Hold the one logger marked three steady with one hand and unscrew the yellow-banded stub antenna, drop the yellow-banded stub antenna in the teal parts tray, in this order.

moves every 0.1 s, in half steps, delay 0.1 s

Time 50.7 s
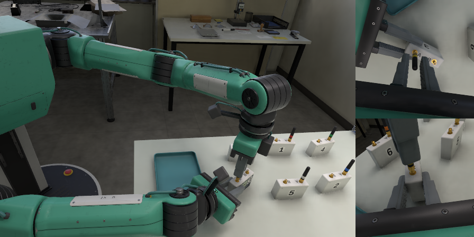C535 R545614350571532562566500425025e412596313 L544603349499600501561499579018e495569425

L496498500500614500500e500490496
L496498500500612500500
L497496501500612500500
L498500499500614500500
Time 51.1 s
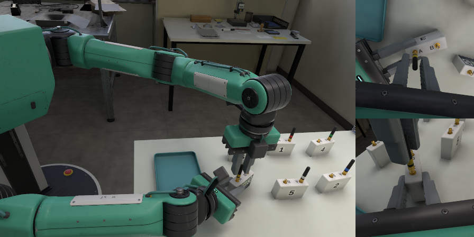C535 R545614350571532562566500425025e412595314 L543603349499600502599501510018e495568426

L498498499500614500500
Re503502508 L496498500500612500500e498490495
L496498500500612500500
L497498501500614500500
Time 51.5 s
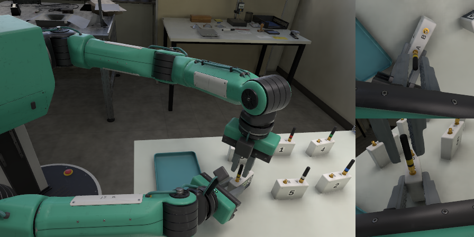C535 R545614350571532562566500425025e412596314 L544603349500600502576501435018e495567426

L498498499500614500500
L498498499500612500500
Re503498508 L496498500500612500500e498492495
L496498500500614500500
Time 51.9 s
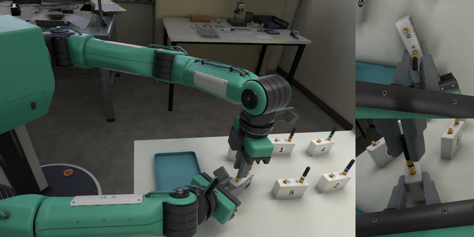C535 R545614350571532562566500425025e412596314 L544603349500600502504502400018e495566426

L497498501500610500500
L498498499499590502500
L498498499499566502500
L496498500500536500500
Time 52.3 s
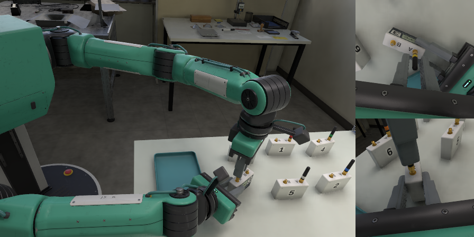C535 R545614350571532562566500425025e412596314 L544603349500600502438501422018e495565427

L496498500
hold
hold
L497498501500478500482
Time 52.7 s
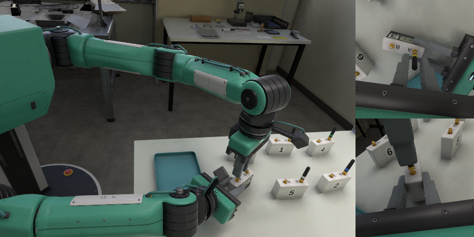C535 R545614350571532562566500425025e412596314 L544603349500600502430501428018e495565427

L497498501500452500500
L497498501500422500500e498498490
L497498501501400498500
L497498501501388498500
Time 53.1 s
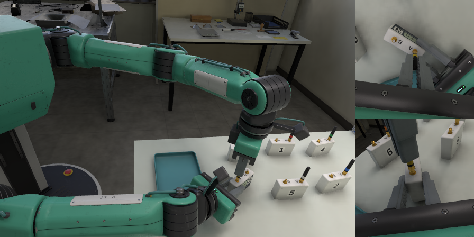C535 R545614350571532562566500425025e412596314 L544603349499600502464501407007e495566427

L497498501501386498500
L497498501501386498500e497500492
L497498501501388498500
L497498501500388500500
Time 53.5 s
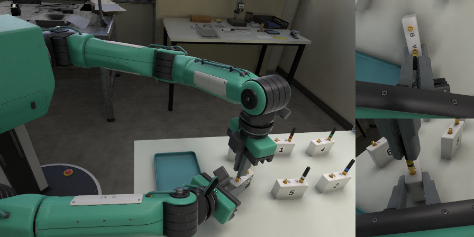C535 R545614350571532562566500425025e412595314 L544603349500600502544501410007e495566426

L497498501500388500500
L497498501501386498500
L497498501503386499500e497502488
L497498501502386501500
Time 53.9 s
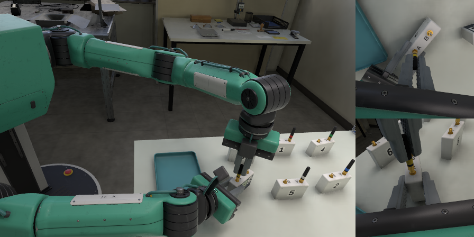C535 R545614350571532562566500425025e412595314 L544603349500600501595500470007e495568426

L497496501500388500500
L496498500501388498500
Re505500504 L495498502501388498500e497502492
L496498500500386500500
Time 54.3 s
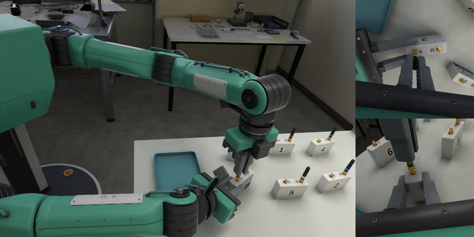C535 R545614351571532563566500425025e412595314 L544603349500600502587499549007e495569425

L497496501500386500500
L496496500500388500500
L496496500500388500500
L496496500500386500500e496504489
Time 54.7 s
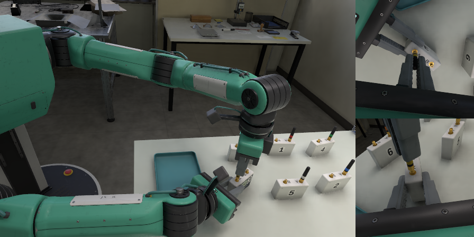C535 R545614351571532563566500425025e412595313 L544603349500600502534499594007e495570425

L496496500500386500500
L496496500500388500500
L496496500500388500500e495506491
L497496501500386500500
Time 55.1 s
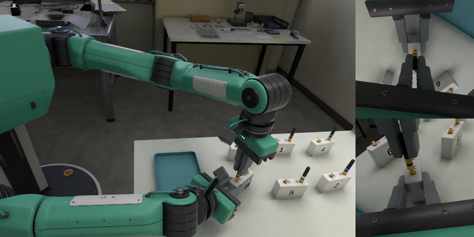C535 R545614350571532562566500425025e412595313 L543602349499600501446498584007e495571424

L498496499501386498500
L498498499501388498500e494504493
L496496498499392497500
L497496501499410497500
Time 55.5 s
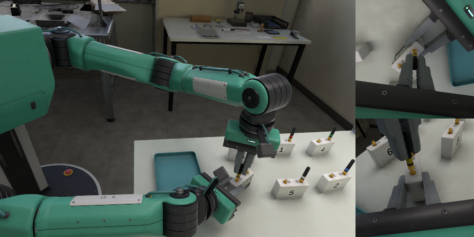C535 R545614350571532562566500425025e412595313 L544602349500600502402499519007e494573423

L497498501500434500500
L496498500500464500500
hold
L497498501500498500500
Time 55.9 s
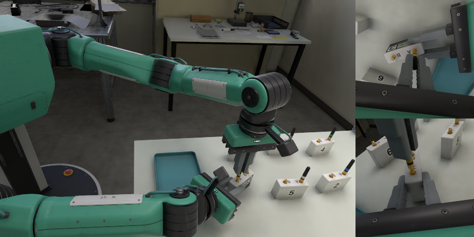C535 R545614350571532562566500425025e412595313 L543602349500600501402500478007e494574423

hold
hold
R497498501500500500540 L498490499
L498482499
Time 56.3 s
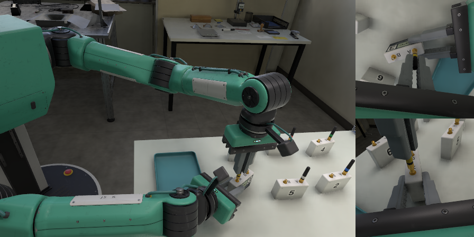C535 R545614350571532562566500425025e412595313 L544602349500600501402500478007e494574423

L496470500
R496494500 L496464500
R493492497 L493468501501502498500
R488492492 L488480503499504497500
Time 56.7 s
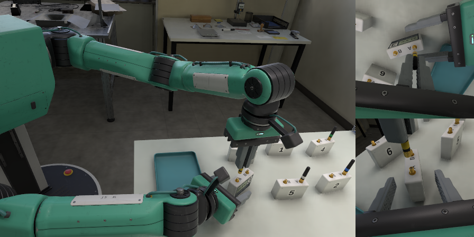C535 R545614350571532562566500425065e412595314 L544596349500600501402500478007e494571422

R475488482 L473494510498512495500
R462482472 L458504516497520492500e514526546
R449468457 L441510519497528488500
R441452451 L428512522495532487500
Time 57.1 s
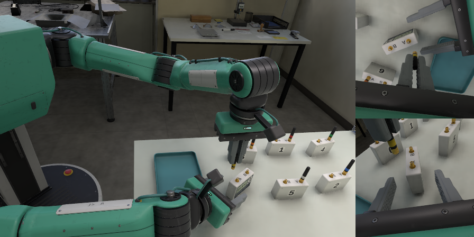C535 R540612346571533562566500425065e408596307 L538596351505600499401505489007e496574428

R438434448 L423514524493534486500
R439424450 L422514526493536486500
R446424455 L424516527495536487500
R455432464 L425516525495536487500
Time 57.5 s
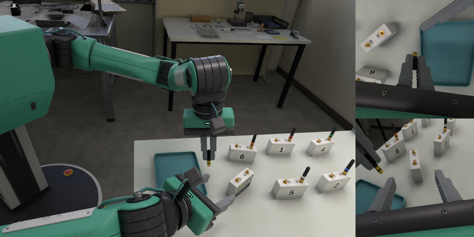C535 R528599335571533562566500425065e398593291 L522599356515599492402516513007e498583442

R470452475 L431518521495536487500e499524550
R482472487 L442522517495534487500e498520543
R491488496 L460530510495530487500e497520540
L476538504496528489500
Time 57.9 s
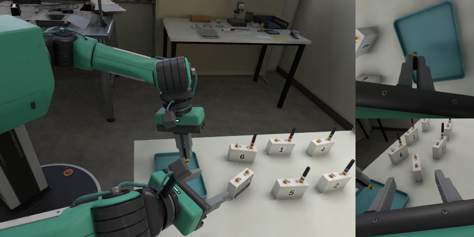C535 R523590331571533562566500425065e392588284 L510604361522596484410527535007e498588453

L490536502497524492500
L496532500497518492500
L498522499498512495500
L498512499499506497500
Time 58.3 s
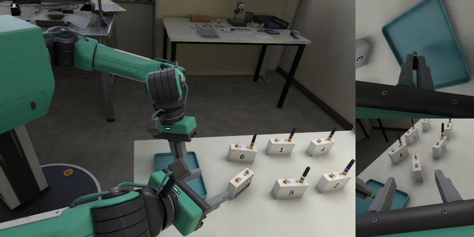C535 R523590331571532562566500425065e392588283 L508611361525594478419533548007e497592460

hold
hold
hold
L498502499
L498510499
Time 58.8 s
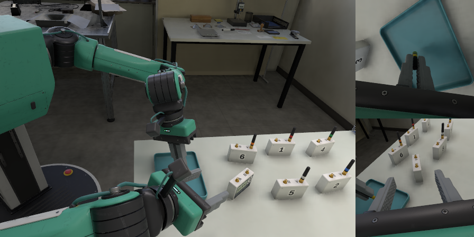C535 R523590331571532562566500425065e392588283 L508612361525594477420533549007e497593460

L498516499
L497516501498502499538
L497510501
L497504501501500498500
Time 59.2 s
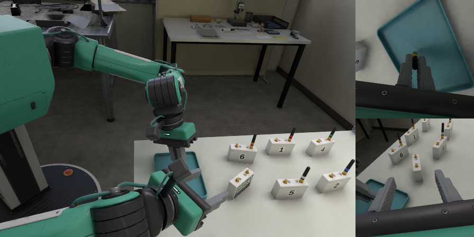C535 R523591331571532562566500425065e392588283 L508615361525594477420534550019e496594461

L498498499
hold
L497494501
L495486502
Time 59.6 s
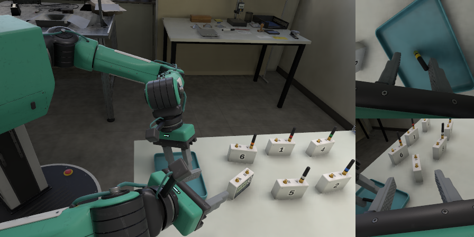C535 R523591331571532562566500425065e392588283 L508616361526594477420534550045e496595461

L491462505
L488434508
L486408511
L483394512e512446488
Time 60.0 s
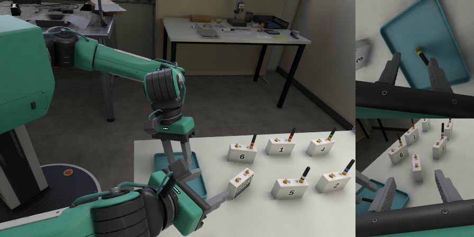C535 R523591331571532562566500425065e392588283 L507609362526594477420534550045e497592460

L482396511e513424495
L483408512e511418501
L490438508e506436505
L493468506e503464508
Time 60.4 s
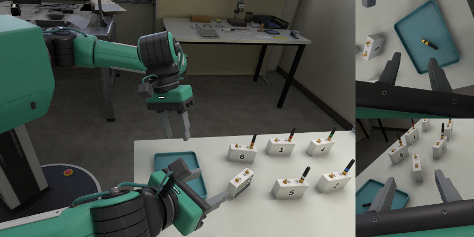C535 R522590331571532563566500425065e392588283 L504589364526594477420534550045e499578460

R498498499 L497488501499500502500
hold
L496498498
L496498500
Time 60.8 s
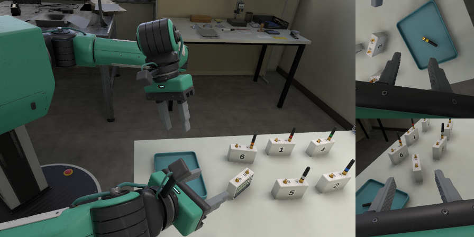C535 R523591330571532562566500425065e392588283 L504585365525594477420534550045e500573461

hold
hold
hold
hold
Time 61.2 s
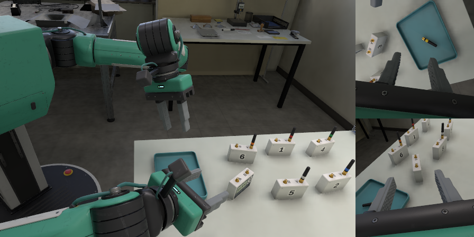C535 R523591331571532562566500425065e392588283 L504585365525594477420534550045e500573461

hold
hold
hold
hold
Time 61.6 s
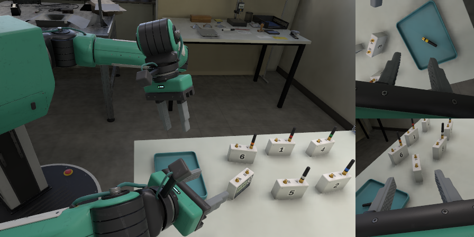C535 R523591330571532562566500425065e392588283 L504585365525594477420534550045e500573461

done
